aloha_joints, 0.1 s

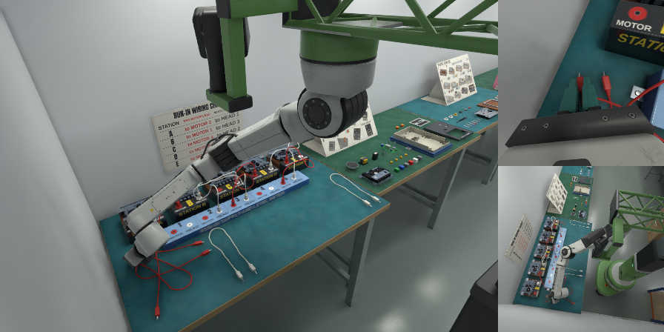R joints -14 58 -104 66 -163 52 84, 744 459 23, 58 33 -74, 50 -87 0, 12. Torso joints 535. Base. Camera -74 448 812, 73 -43 -53, -54 -84 -5
[-0.238, 1.007, -1.813, 1.152, -2.848, 0.913, 1.472, 0.13, 0.535, 0.000, 0.000, 0.000]

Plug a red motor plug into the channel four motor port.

[-0.217, 1.062, -1.832, 1.229, -2.762, 0.990, 1.487, 0.00, 0.537, 0.000, 0.000, 0.000]
